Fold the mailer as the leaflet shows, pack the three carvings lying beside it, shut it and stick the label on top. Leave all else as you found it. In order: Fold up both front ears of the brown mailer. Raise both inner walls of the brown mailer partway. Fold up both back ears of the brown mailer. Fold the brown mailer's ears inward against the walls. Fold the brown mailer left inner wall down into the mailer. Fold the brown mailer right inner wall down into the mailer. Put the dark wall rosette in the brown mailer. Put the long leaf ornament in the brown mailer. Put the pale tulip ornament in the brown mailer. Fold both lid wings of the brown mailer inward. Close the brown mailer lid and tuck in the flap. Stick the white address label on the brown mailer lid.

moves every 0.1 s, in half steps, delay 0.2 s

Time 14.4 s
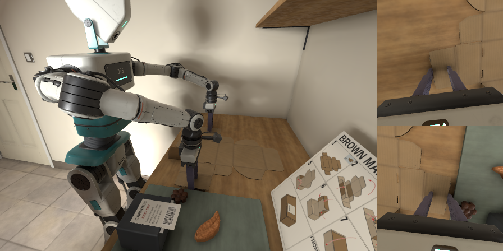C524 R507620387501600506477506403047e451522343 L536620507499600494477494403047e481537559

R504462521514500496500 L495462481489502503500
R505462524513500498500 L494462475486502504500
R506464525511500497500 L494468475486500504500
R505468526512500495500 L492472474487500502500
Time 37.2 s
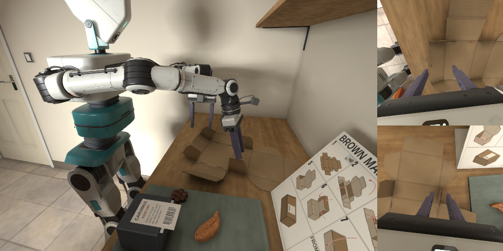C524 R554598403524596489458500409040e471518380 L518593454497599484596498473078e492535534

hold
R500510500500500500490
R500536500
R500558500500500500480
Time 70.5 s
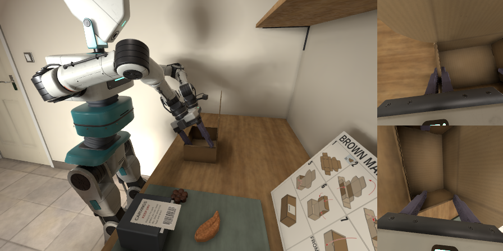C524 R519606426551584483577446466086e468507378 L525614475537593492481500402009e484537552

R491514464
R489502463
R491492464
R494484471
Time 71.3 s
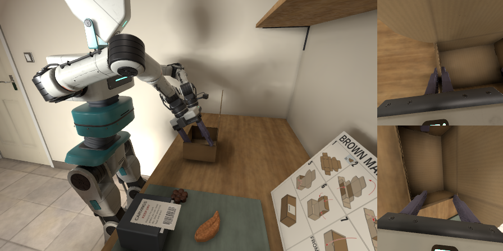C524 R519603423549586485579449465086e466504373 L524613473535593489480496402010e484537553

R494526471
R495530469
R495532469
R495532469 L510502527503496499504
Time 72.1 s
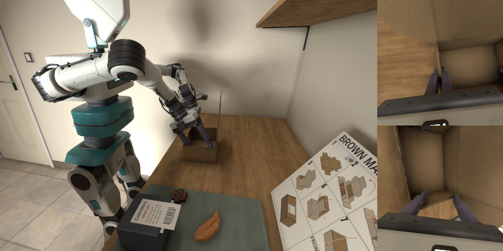C524 R518606423551585486578448464086e466507372 L524614474538592492480499402009e485538552

R496548479
R497546489e510516522
R499544502
R500544504
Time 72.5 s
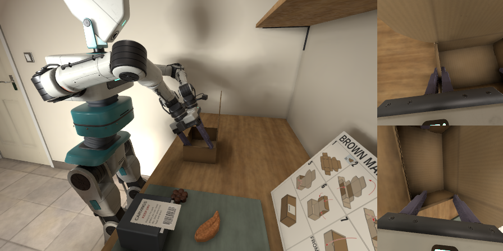C524 R519607423551584484577447465087e467508374 L524614474537592492481499402009e485538552

hold
hold
R494524499
R495506504
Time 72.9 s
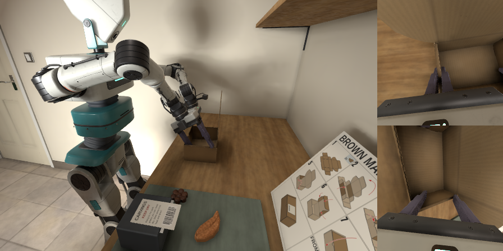C524 R520607425552584482577445466086e468508378 L525614476537592493481500402009e484538553

R496486511
R493466512
R480440514
R463426508503502502500
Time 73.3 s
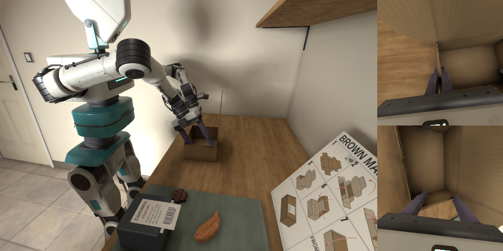C524 R519604427549585482579448467085e468507379 L526614477537593493481500402009e484537554

R462440473517514503500
R469464438529528506494e453480403
R481484426534538509500e451496399
R489494433534544509484
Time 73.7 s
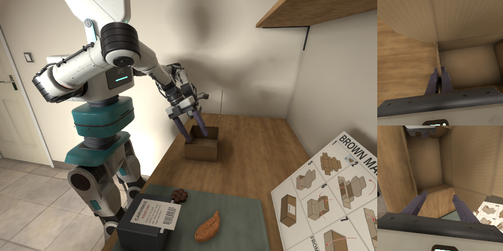C524 R512591424546588486577453457085e463498372 L526614477537593493482500402009e484537554

R495504446532548512500 L500502500
R499508455529550515482
R501508459527550514500
R501506459527548514491
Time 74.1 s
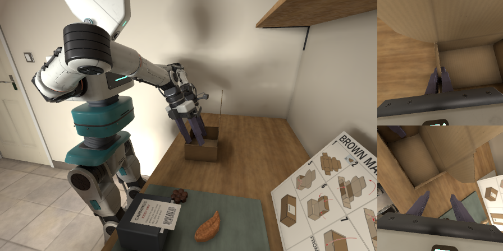C524 R510590410536593495559474424060e453500353 L526614477537593493482500402009e484537554

R499506458529548515500
R501506459529548515490e469518463
R502506462529548515500e472516469
R503506464525546513500
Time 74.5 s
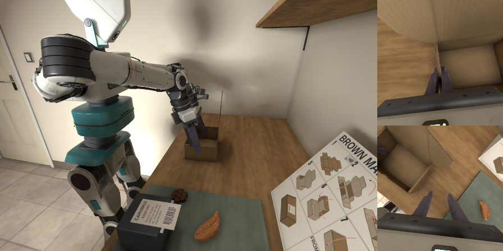C524 R510591401525597505528498404041e447505344 L526614477537593493482500402009e484537554

R502504478517528507500
hold
R500500500
hold
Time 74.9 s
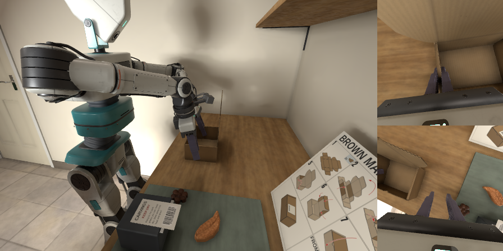C524 R510592395520597514501514401040e442509338 L526614477537593493482500402009e484537554

hold
hold
Re501510498
Re501528494
Re500546488
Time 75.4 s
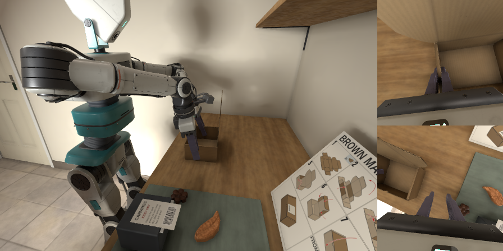C524 R510592395520597514502514401040e441509338 L526614477537593493482500402009e484537554

Re501548491
Re500548493
Re500546496
Re502548497 Le500502500
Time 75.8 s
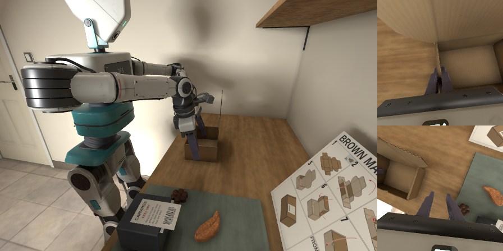C524 R510592395520597514502514401040e441517336 L526614477537593493482500402009e484537554

Re502548501
Re502542501 Le500500500
hold
hold
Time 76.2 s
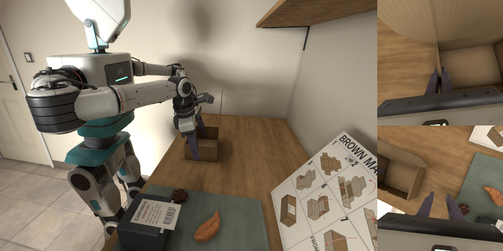C524 R510592395520597514502514401040e441526335 L526614477537593493482500402009e484538554

hold
hold
B502500499
B511500494
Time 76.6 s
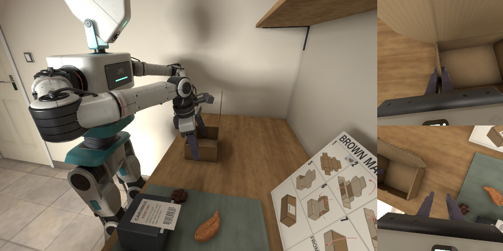C524 R510592395520597514502514401040e441530335 L526614477537593493482500402009e484538554

B526500486
B541499479
B550499475
R501502498 B550499474
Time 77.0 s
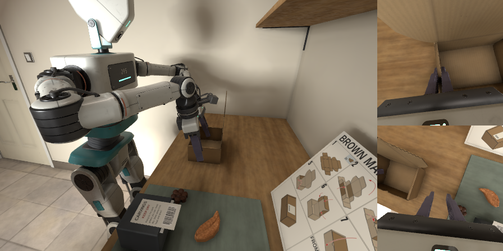C524 R515592390521597513499514401040e444530333 L533614472537593492479500402009e491538551

R498500499 B542499478
B529499485
B513500493
hold
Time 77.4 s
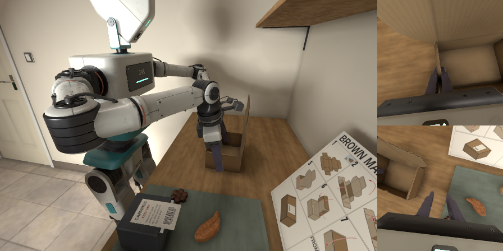C524 R531592377522597512492514401040e454530325 L554614457536593489472500404009e518538539

L496500502
hold
hold
hold
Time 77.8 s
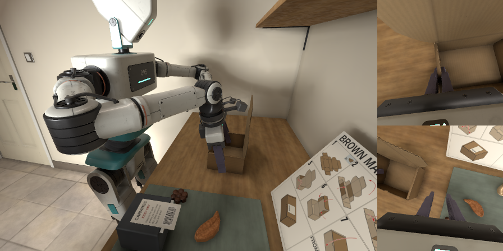C524 R531592376522597512491514401040e456530324 L555614456536593489471500404009e522538537

hold
R502500485 L502500485
R506500466 L503500467
R508502451 L504500451
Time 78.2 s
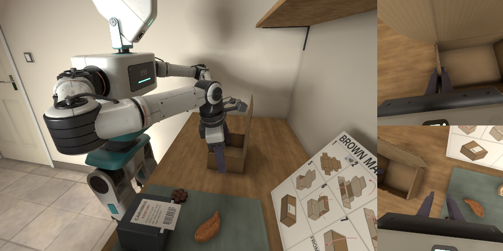C524 R531592376522597512491514401040e456530324 L555614456536593489471500404009e522538537

R509502442500498500500 L505500440
R509500438 L506502439500498500500
R510500441 L506502439
R509500450 L505502449
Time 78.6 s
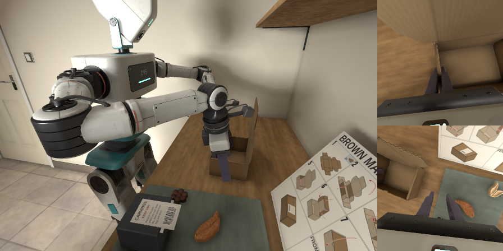C524 R533592365522597512492514401040e452530322 L557614445536593490472500404009e525539527

R506500462 L504502463500500500510
R503500479 L502502480500500500505
L500502493
hold
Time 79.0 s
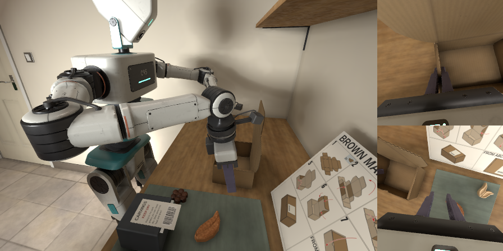C524 R534592355522597512492514401040e450531320 L557614435536593490473500404009e527540516

L500500500500500500514
hold
hold
hold
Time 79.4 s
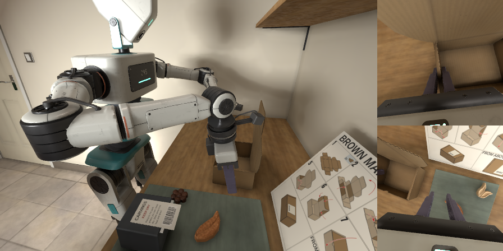C524 R534592354522597512492514401040e449531320 L557614434536593490473500404015e527540515

L500494500
L500462500
L502430501
L502416501
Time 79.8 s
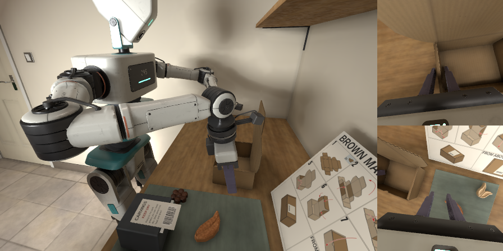C524 R535592354522597512492514401040e449531320 L557613435536593490473500404028e527540515

R493500500499500502513 L500420507499502502503
R461502512496504500500 L507436544498506508500
R425504525493510500527 L510454585497512512506
R409504532491514499500 L511462604496514514500e471478608
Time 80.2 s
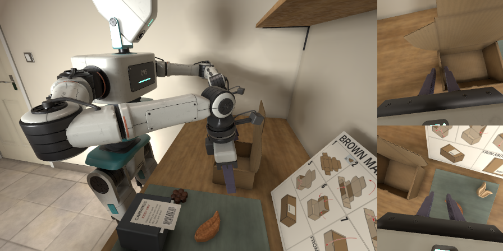C524 R533592355521597511492513401040e449531320 L558595436535593489471499404028e528532517

R407504531491514499519 L512462605496514514503
R405504530491514499500e454490487 L513462603496514514500
R405506530490514501514 L511464604495514516503
R407506531492514502500 L511464607497514517500
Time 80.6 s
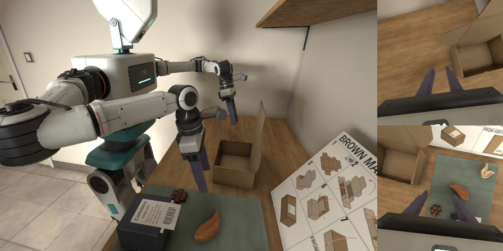C524 R513593362523597502482506402080e438530316 L560586458524596483462493408037e522528539

R413506530493514500500 L512466598499512513500
R446504517 L508478558498508508500
R481502505499502502500
L502502501
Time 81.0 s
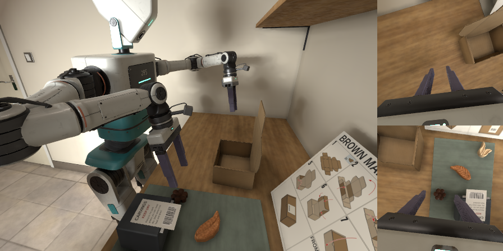C524 R494594368524597493472500404094e430529315 L563579480512597478455486412040e513526554

R503500499
hold
hold
hold
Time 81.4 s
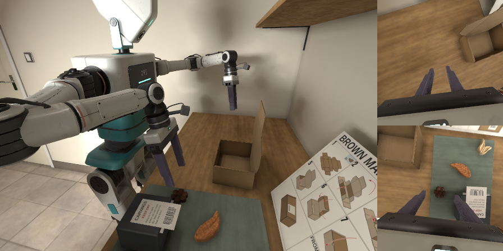C524 R494594368524597493472500404094e430529314 L563578481511597478454485412040e512526555

L502500497501500498500
L509498493499498495500
L516496489496498491500
L523494485494496487500e494492506
L528492480491494483500
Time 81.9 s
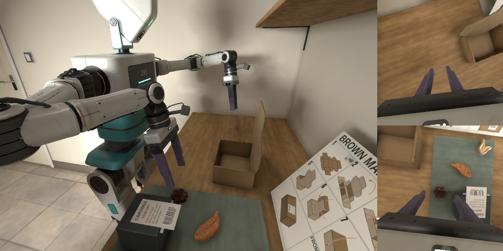C524 R494594368523597493472500404094e430529315 L564578480513597478454486412040e512526555

L533486475489494479500
L537480469485496475500
L540476463481496473500e491496511
L539468458480498472500e491492511
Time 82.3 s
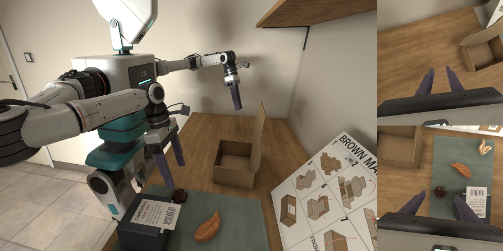C524 R494594368523597493472500404094e430530315 L570576475526593473456486411040e511525556

L536458451477500468500e492498509
L530450446474502466500e492504509
L521440438471506467500e492502509
L509434433468510467500e490500513
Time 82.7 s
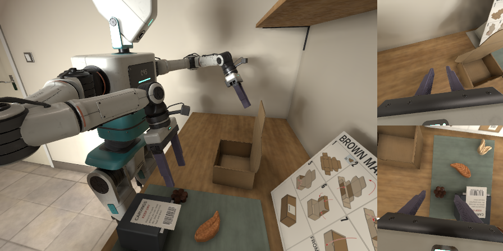C524 R494594368523597493472500404094e430529315 L578569466546579460454483413040e510525558

L499434434467514466500e487502513
L493440440468518467500e487502513
L488452446470522468500e489504510
L476460451472526469500e489506510
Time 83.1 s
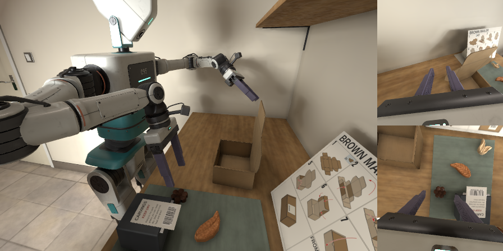C524 R494594368523597493472500404094e430529315 L581555452559554440443476422040e508525560

L457468451472530472500e490514513
L442466452473534475500e489512510
L440456455475536476500e496508507
L445452463478536478500
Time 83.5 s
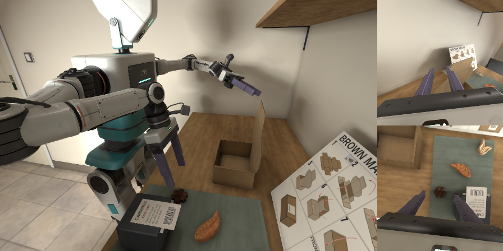C524 R494594368523597493472500404094e430529315 L575546441555526421424476440040e506527562

L444460469482536483500
L437476472489538487500
L430498477497540489500e509500493
L425524486507542492500
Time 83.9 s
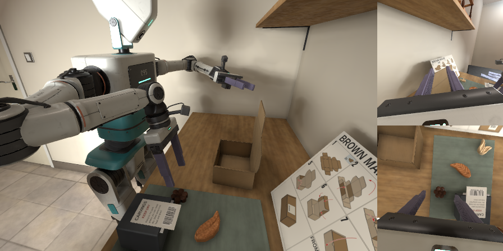C524 R494594368523597493472500404094e430529315 L562537433533504406408482466040e505527563

L423550496518540497500
L430560505524538498500
L437564512531536499500e509514493
L449558519537534501500
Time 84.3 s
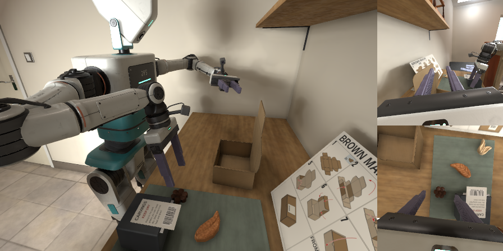C524 R494594368523597493472500404094e430530315 L546542429504508400401488495040e507524561

L469558528541526501500
L485550533544518500500
L503552541548510498500e511518490
L522552550549500499500
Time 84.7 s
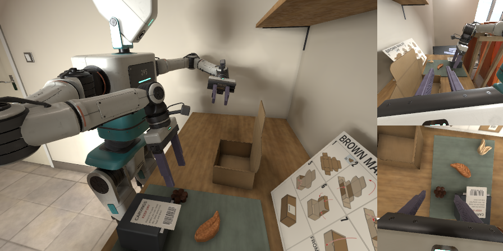C524 R494594368523597493472500404094e430529315 L535555434480533408402486516040e509522559

L540556558551490500500
L545542557549484496500
L550536560546480497500
L555530565541474497500
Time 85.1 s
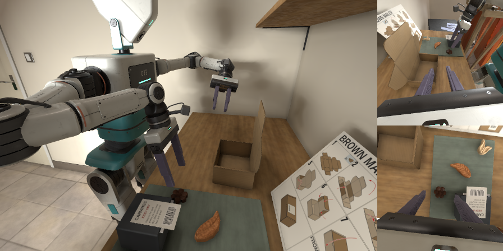C524 R494594368523597493472500404094e430530315 L539566444479564426403481511040e511521556

L556522563537472496500e510540494
L555514560533472496500
L555514565533468496500
L545504554526470495500
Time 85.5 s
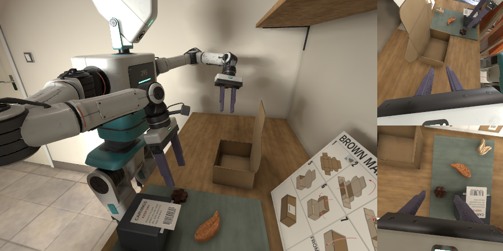C524 R494594368523597493472500404094e430529315 L550572457492584446402483489040e512519554

L536500545521474496500
L530498539516478496500e513554489
Re500498500 L524498530514484496500e519610476
L519502527510486499500e514578480
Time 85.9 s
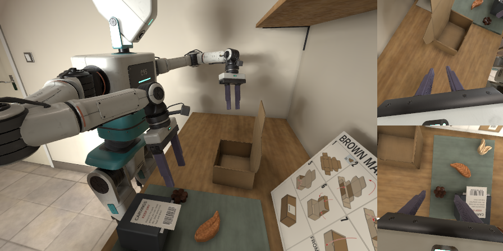C524 R494594368523597493472500404094e430529315 L560574470504593464407490464040e513519554

L512500519505488499500e505524491
Le501500498
L500498500
hold
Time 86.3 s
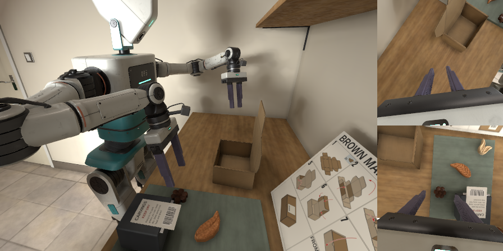C524 R494594368523597493472500404094e430530315 L565574475509595471411495454040e515533551

hold
R500504500500500500493
R504526498
R508552498500500500490
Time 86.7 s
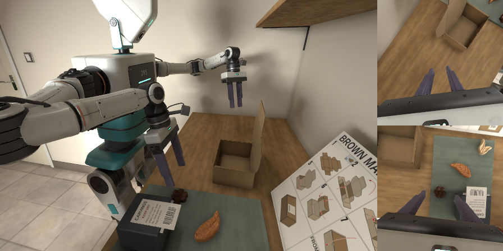C524 R494594368523597493472500404094e430529315 L565573475510595472411495454040e515533551

R508570498 L500502500502500501500
R506578497
R501572498 L500500500
R500560500
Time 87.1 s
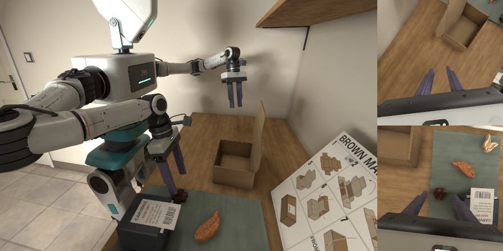C524 R495604368523597493472500404084e431533315 L565573475509596472411495454040e515533551

R500534500
hold
R500500500
R500500500500500500478
